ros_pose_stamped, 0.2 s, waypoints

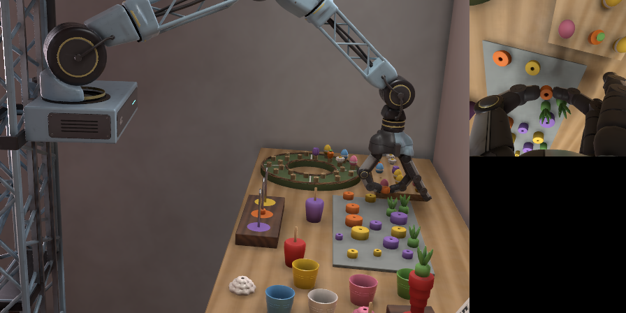R 868 140 51, 0 0 -100, 100 3 0, 19, tips 0 -25 158, 30 108 170, 0 17 160, -30 105 172. Base. Camera 416 -1494 636, 2 96 -29, 100 -1 3
pose: {position: {x: 0.8679, y: 0.1404, z: 0.0508}, orientation: {x: -0.697, y: -0.717, z: -0.002, w: 0.000}}
gripper: {position: 0.0188}
thumb: {thumb_x: 0.0000, thumb_y: -0.0246, thumb_z: 0.1576}
index: {index_x: 0.0303, index_y: 0.1082, index_z: 0.1696}
middle: {middle_x: 0.0000, middle_y: 0.0175, middle_z: 0.1599}
ring: {ring_x: -0.0303, ring_y: 0.1051, ring_z: 0.1721}
base: {forward: 0.0000, left: 0.0000, turn_left: 0.000}

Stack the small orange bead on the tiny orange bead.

pose: {position: {x: 0.8317, y: 0.1257, z: 0.0898}, orientation: {x: -0.722, y: -0.692, z: 0.000, w: 0.002}}
gripper: {position: 0.0039}
thumb: {thumb_x: 0.0000, thumb_y: -0.0210, thumb_z: 0.1562}
index: {index_x: 0.0303, index_y: 0.1014, index_z: 0.1735}
middle: {middle_x: 0.0000, middle_y: 0.0098, middle_z: 0.1566}
ring: {ring_x: -0.0303, ring_y: 0.1084, ring_z: 0.1695}
base: {forward: 0.0010, left: 0.0000, turn_left: 0.000}
